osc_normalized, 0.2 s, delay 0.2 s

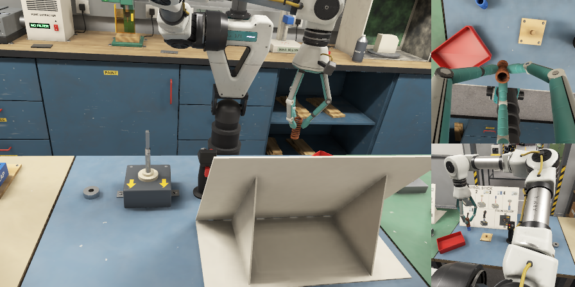R 472 104 180, -1 0 -100, -37 -93 0, 16, tips 0 -15 198, 12 7 199, -12 6 199. Base. Camera 1224 -206 526, -87 12 -48, 9 99 8

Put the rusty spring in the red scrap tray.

[-0.046, 0.254, -0.114, 0.000, 0.000, 0.000, 0.99, 0.000, 0.000, 0.000, 0.000, 0.000, 0.000, 0.000, 0.000, 0.000, 0.000, 0.000, 0.000]
